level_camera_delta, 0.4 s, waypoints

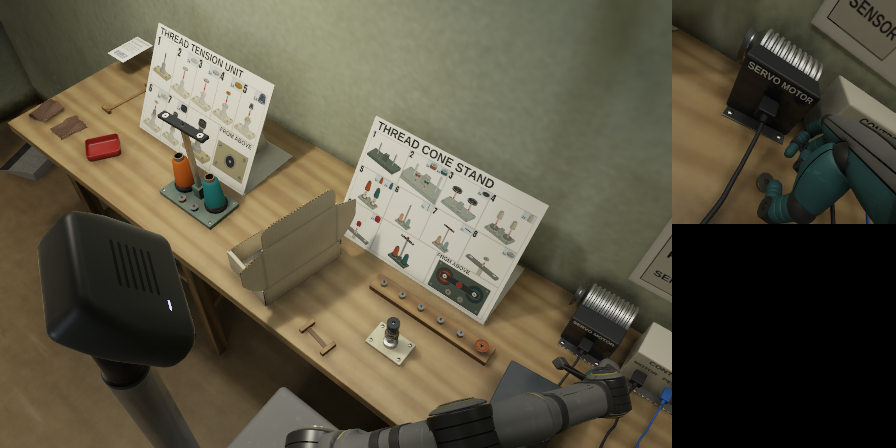R 497 1078 476, -12 98 16, 81 0 59, 18, tips 13 18 91, 14 61 92, 5 37 63. Base. Camera 1108, 0 78 63, 100 0 0

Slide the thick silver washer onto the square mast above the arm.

R499532500501501500501t500500500i500500500m500500500 B500500500
